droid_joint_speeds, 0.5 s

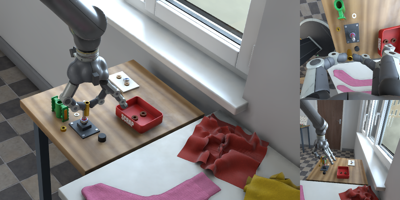R joints 3 19 -18 121 -4 47 -3, 480 -146 120, 0 0 -100, 80 -60 0, 10, tips 0 -19 158, 30 105 172, 0 15 160, -30 105 171. Torso joints 669. Base. Camera -487 -713 1007, 74 29 -60, 42 -91 8

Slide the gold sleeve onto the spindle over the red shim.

[-0.06, -0.03, 0.09, -0.17, -0.13, 0.21, -0.19, 1.00, 0.000, 0.000, 0.000, 0.000, 0.000, 0.000, 0.000, 0.000, 0.000, 0.000, -0.014, 0.005, 0.000, 0.000, 0.000, 0.000]
